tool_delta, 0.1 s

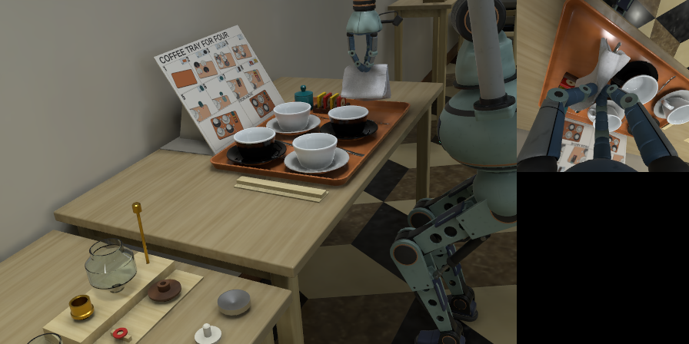R 252 381 1471, -3 100 -4, -50 -5 -87, 3, tips 0 -18 146, 5 0 149, -5 0 149. Base. Camera 1305, -4 41 91, 99 11 0

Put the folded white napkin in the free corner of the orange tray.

R506505524499501500512t500512494i477490485m521491486 B500500500
